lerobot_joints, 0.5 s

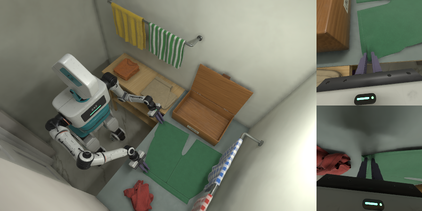R joints 94 9 -126 81 -122 49 -88, 623 -41 819, 58 3 -82, -5 100 0, 15. L joints -1 14 15 121 18 -88 -3, 475 359 819, 58 3 -81, 5 -100 0, 16. Torso joints 356. Base. Camera 823 -282 2303, -27 43 -86, 80 60 5
{"right_j1.pos": 94.5, "right_j2.pos": 8.8, "right_j3.pos": -125.9, "right_j4.pos": 81.0, "right_j5.pos": -122.4, "right_j6.pos": 48.6, "right_j7.pos": -88.0, "right_grip.pos": 12, "left_j1.pos": -0.6, "left_j2.pos": 13.5, "left_j3.pos": 14.7, "left_j4.pos": 121.4, "left_j5.pos": 17.8, "left_j6.pos": -87.7, "left_j7.pos": -2.7, "left_grip.pos": 13, "t1.pos": 356.4, "forward.pos": 0.0, "left.pos": 0.0, "turn_left.pos": 0.0}

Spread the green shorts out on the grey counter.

{"right_j1.pos": 94.1, "right_j2.pos": 8.6, "right_j3.pos": -125.9, "right_j4.pos": 80.4, "right_j5.pos": -121.9, "right_j6.pos": 48.4, "right_j7.pos": -88.4, "right_grip.pos": 6, "left_j1.pos": -0.7, "left_j2.pos": 13.6, "left_j3.pos": 14.3, "left_j4.pos": 121.0, "left_j5.pos": 17.3, "left_j6.pos": -87.5, "left_j7.pos": -2.7, "left_grip.pos": 6, "t1.pos": 356.0, "forward.pos": 0.2, "left.pos": 0.0, "turn_left.pos": 0.0}
